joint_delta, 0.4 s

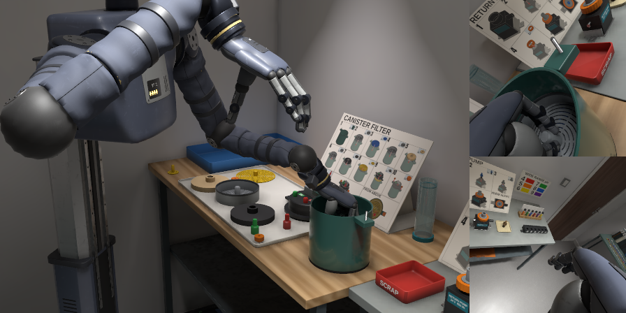R joints 75 68 -43 129 -105 99 -128, 448 -278 1361, 0 0 -100, 100 0 0, 96, tips 15 -12 123, 21 106 124, 4 106 125, -13 107 122, -28 104 102. L joints 10 30 -30 98 4 -65 50, 517 245 936, 0 0 -100, -97 -23 0, 10, tips 15 -32 124, 24 -52 125, 7 -61 125, -10 -43 56, -22 -41 51. Torso joints 923. Base. Camera 667 -1116 1578, -29 91 -31, 95 31 -1

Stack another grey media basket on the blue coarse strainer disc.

R500500500500500500500500 L500500500501500499500507t500504500i500496500m500496500r500500499l501501501 B500500500
